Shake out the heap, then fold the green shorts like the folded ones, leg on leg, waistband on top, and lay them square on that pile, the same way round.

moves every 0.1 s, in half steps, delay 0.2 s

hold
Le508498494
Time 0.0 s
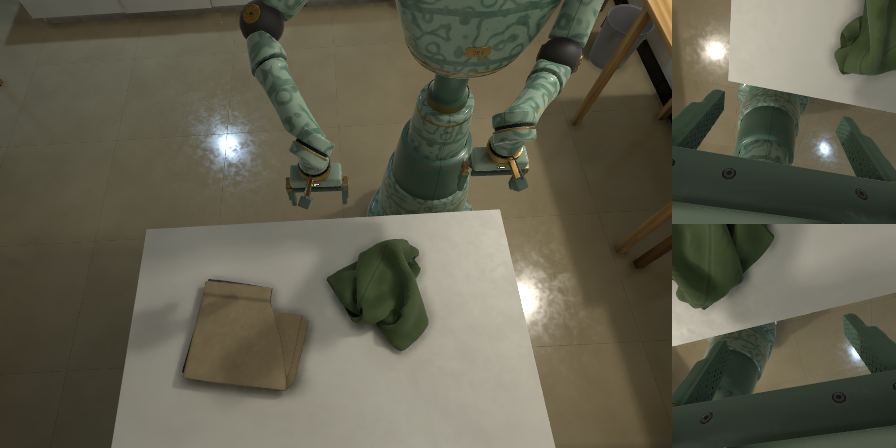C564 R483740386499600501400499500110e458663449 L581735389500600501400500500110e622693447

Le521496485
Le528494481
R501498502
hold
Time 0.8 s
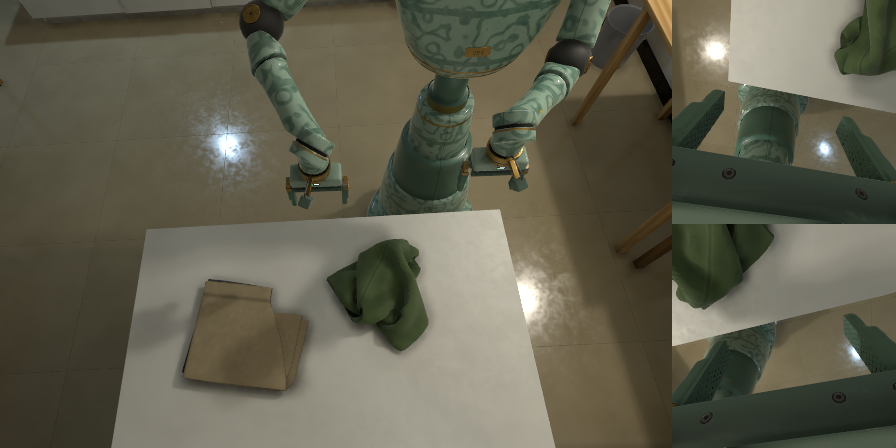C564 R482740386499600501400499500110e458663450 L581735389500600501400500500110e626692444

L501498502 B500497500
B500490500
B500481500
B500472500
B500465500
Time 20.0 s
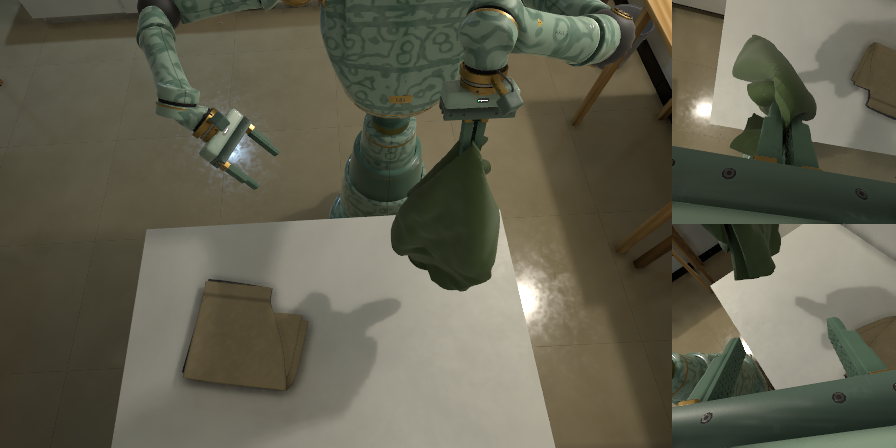C564 R458702383570564468458500409081e398668470 L553667364501594466400500499005e613645409

hold
hold
hold
hold
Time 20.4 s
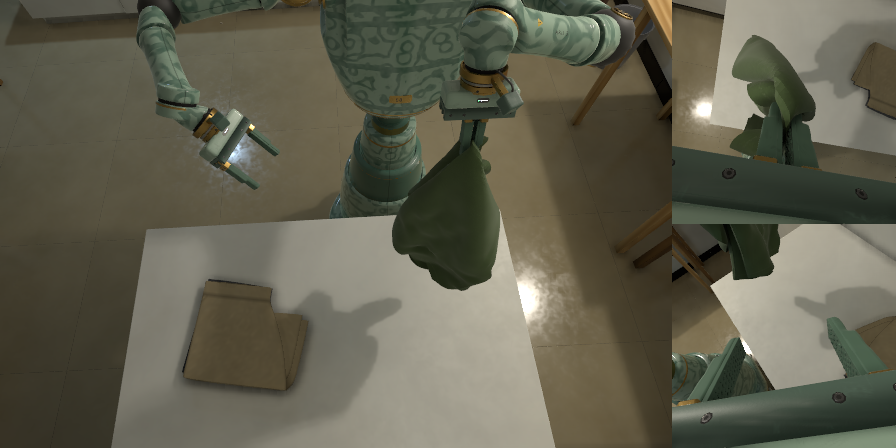C564 R458702383570564468458500409081e398668470 L553667364501594466400500499005e613645409

hold
hold
hold
hold
hold
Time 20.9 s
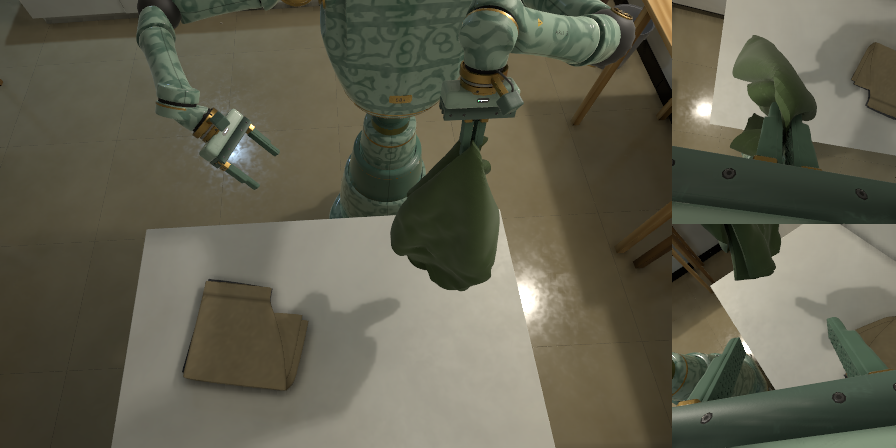C564 R458702383570564468458500409081e398668470 L553667364501594466400500499005e613645409

hold
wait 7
R501500502 L501498502499506498500
R504502502499500498500 L501498502499510498500
R505504504498500497500 L502498503499514496500
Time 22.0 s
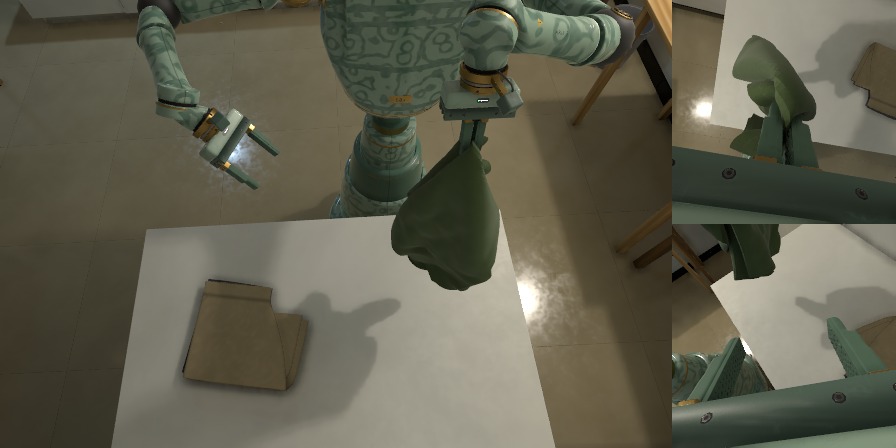C564 R458702383570564468458500409081e398668470 L553667364500594466400500499005e613645409

R507504503498500497500 L503498505501520494500e498510497
R511506505498500497500 L502498506502528492500
R513508505497502495500 L502500506500534490500
R513510505495502493500 L505500507499536488500e508502502
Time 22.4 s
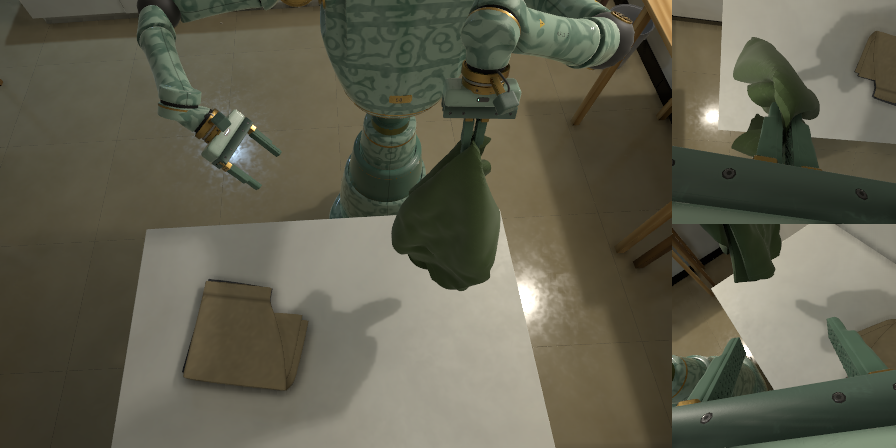C564 R459703384571563467458500409081e398668471 L553667364499594466401503511005e614646409

R513510505497502492500 L506498508500536490500e508500502
R516508506498500494500 L506498508500536490500e504506499
R516508506497500495500 L505500507502536489500e506502501
R515508504497502495500 L503500505501536487500e507496503
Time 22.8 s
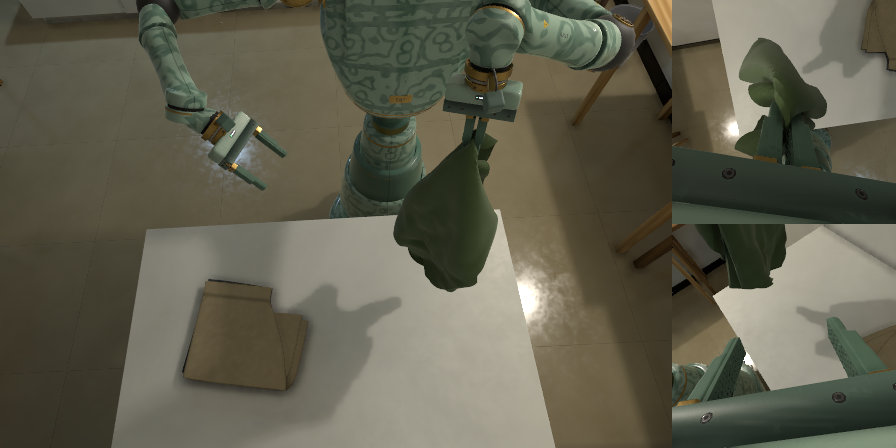C564 R462705384573558465457500410081e398667472 L554667366498594467407510536005e615648408

R516508506497502492500 L505498507499536488500
R519508506497502492500 L504498509500536490500e509498503
R518508505497500495500 L505498507500536490500e509498503
R518510505497500495500 L505498507502536489500e507498503
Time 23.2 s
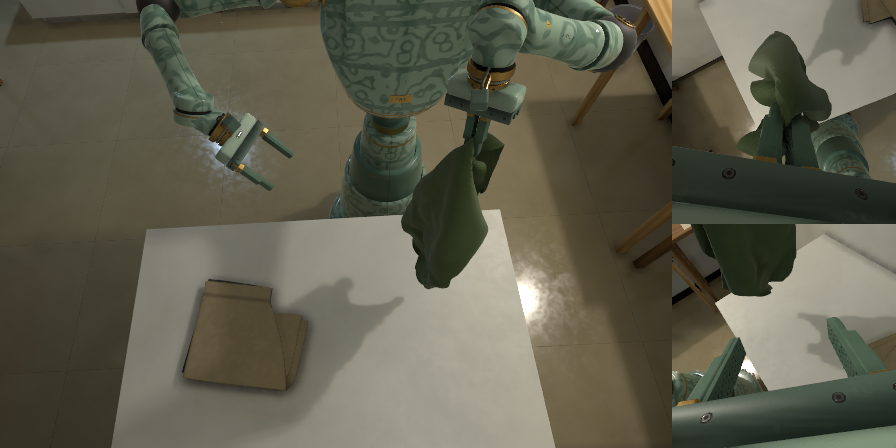C564 R465707385576554463456500410081e398667472 L555667367497595468421517559005e616648409

R518508505497502495500 L505498507502536489500e507498503
R521508505497502492500 L505500507500536490500e507494503
R519506504497502492500 L503498508500538490500
R521508505497500495500 L504498509500538490500
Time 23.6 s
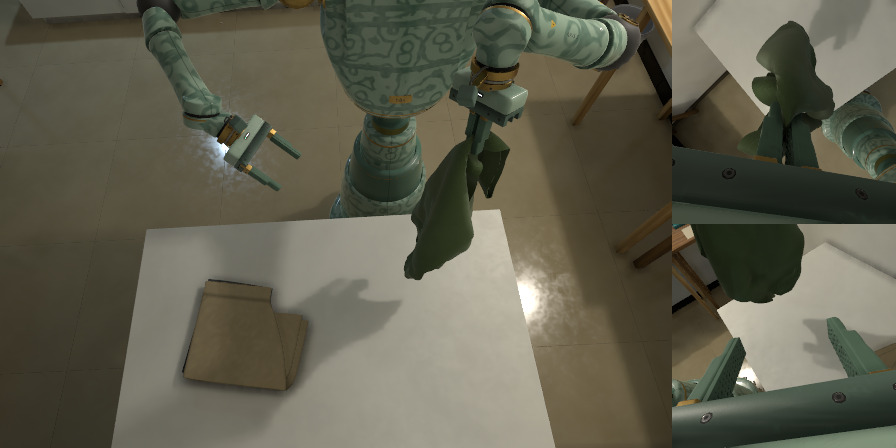C564 R469709386577551461455500410081e398668473 L556668368496595470441522578005e617648409

R521508505497500495500 L505500507500536490500e507496503
R519508504495502493500 L505500507499536488500e507496503
R519506504497502492500 L505498507501536487500e505490504
R522506504498502494500 L506500508502536489500e504494502
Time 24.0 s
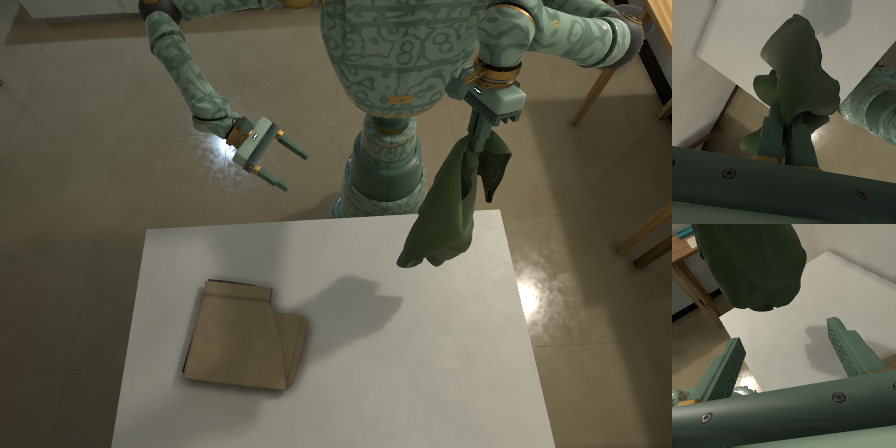C564 R473711387579546460455500411081e398670472 L557668369495596472465525590005e619648410

R522508504498500494500 L506500508502536489500e507500503
R522506504497500495500 L505498507500536490500e507500503
R522506504497502495497 L505498507500536490500e508494504
R524506503495502493500 L503498508499536491500e507498503
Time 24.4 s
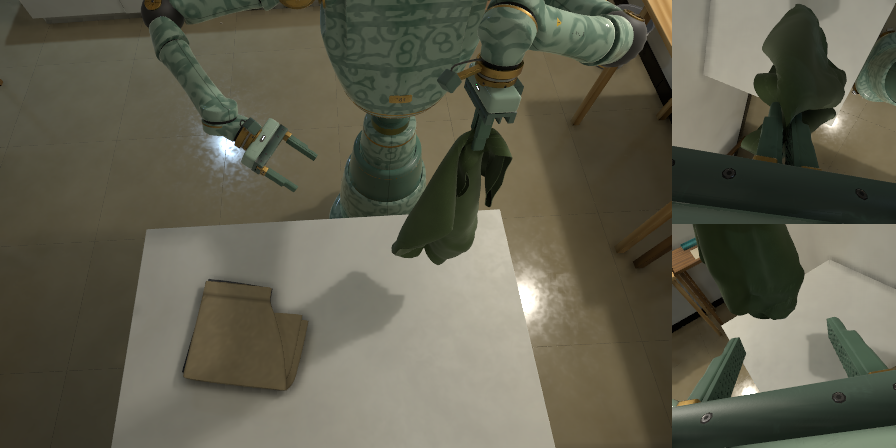C564 R478712387581542459454500411081e399672472 L558668370496596474493526596005e620647410

R524506503495500493500 L503498508500538493500
R524506503497500495500 L505500507500538493500
R524506503498502494500 L505500507500538493500e509500503
R527506503497502492500 L505500507499536491500
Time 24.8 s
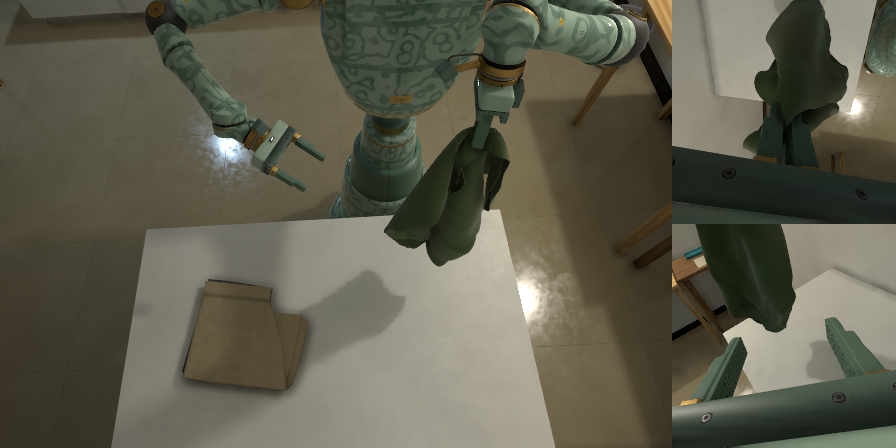C564 R483714388582537457454499411078e399676471 L558668371494597475520525595005e621647410

R528506505495500493497 L505496507499536491500
R528506505497500495497 L503500508502538492500
R527506503497500495500 L503498508502538492500e507500503
R528506502497502495500 L505498507499536491500e512490506
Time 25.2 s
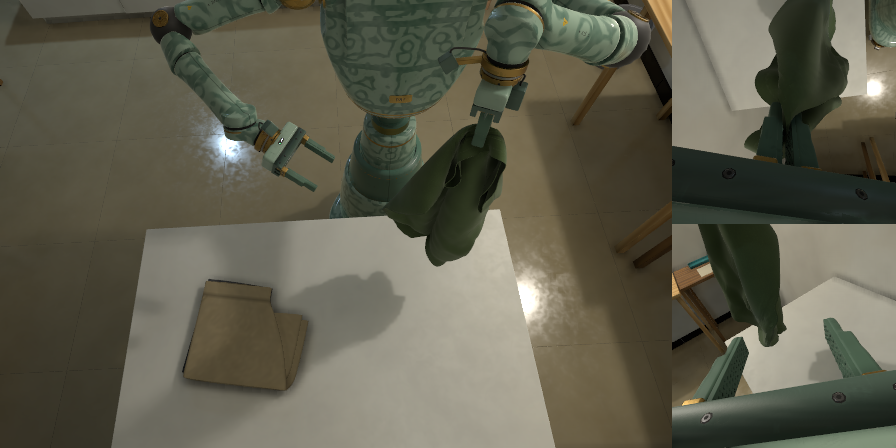C564 R488715388584532455453499412075e400681470 L559668373494597476546524586005e622648411

R528506502497502495500 L506498508499536491500e509488506
R529506504497500492500 L504500509500538493500e507500503
R529506504497500492500 L505500507500538493500e507500503
R530506501497500495500 L505498507500536493500
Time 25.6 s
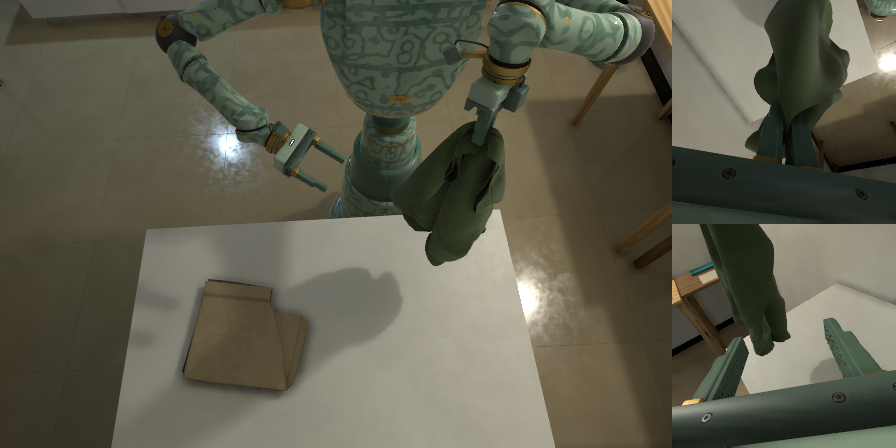C564 R494717389584528454452499412075e402685468 L560669374493597478569520570005e623647411

R531504503497502495497 L505498507502536492500
R532504504497502495500 L505498507500538490500e505494504
R532506504495500493500 L503500508499538491500e509490506
R533506502497500492500 L504500509500536493500
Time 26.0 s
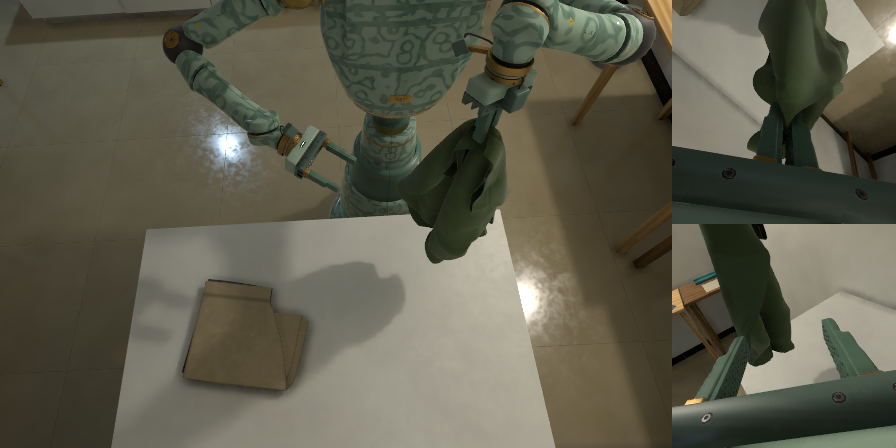C564 R501718389585523453452500412072e404691466 L561669375493598481586516549005e624648411

R533506502498502494500 L506498508500536493500
R534504503497502495500 L506498505500538493500e504496502
R534504503497500495500 L505498507500536493500e506486505
R528504502497500495500 L505498507500530493500
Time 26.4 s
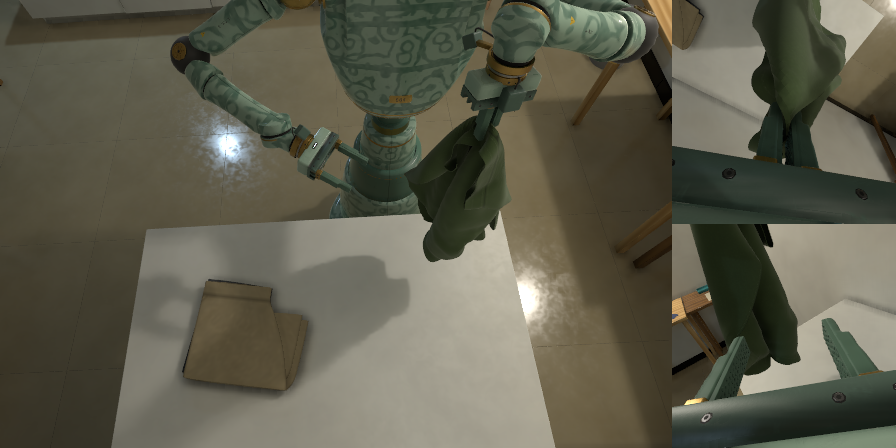C564 R508720389586518452451500413072e407696464 L562669376493598482596511524005e625647412

R523502501 L502498506501524494500
R516502501499500498500 L501498504499518496500
R510500500499500498500 L502498503499512498500e504498502
R504500502 L502500503499506498500
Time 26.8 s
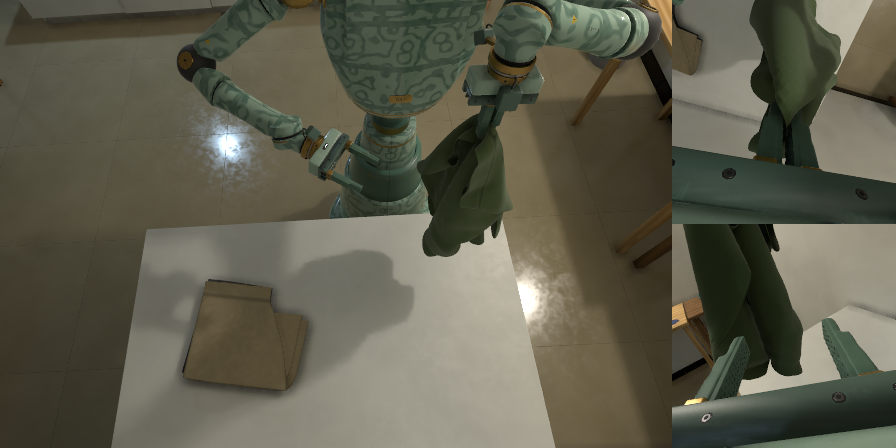C564 R513721390586515452451499413072e410700461 L562669377494598484600507504005e626646413

L501498502
hold
R500500500
hold
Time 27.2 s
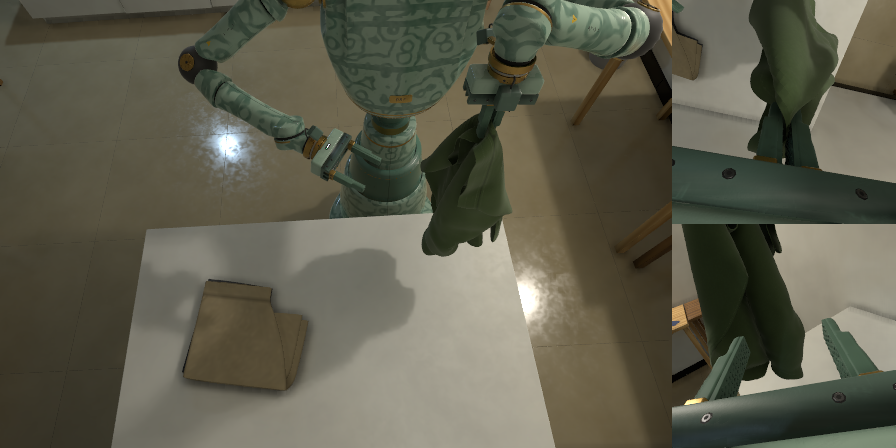C564 R514721390586514451451499413072e411701461 L563670377494598483600506500005e626646413

hold
hold
hold
hold
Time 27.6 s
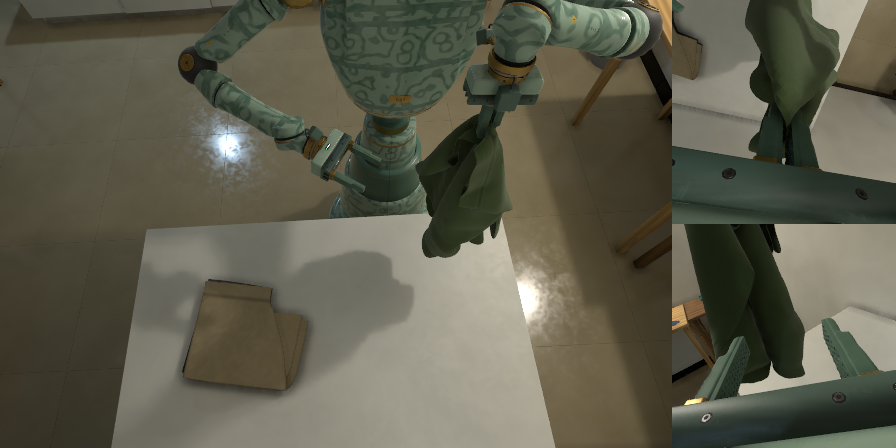C564 R514721390586514451451499413072e411701461 L563670377494598483600506500005e626646413

hold
hold
hold
hold
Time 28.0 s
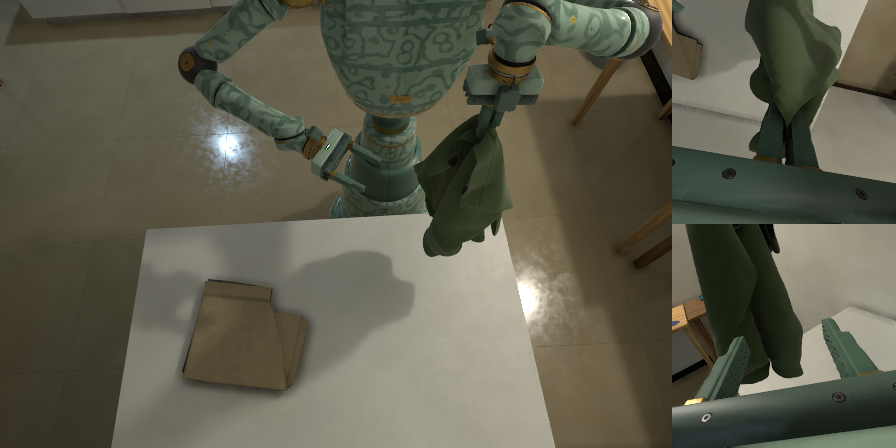C564 R514721390586514451451499413072e411701461 L563670377494598483600506500005e626646413

hold
hold
hold
hold
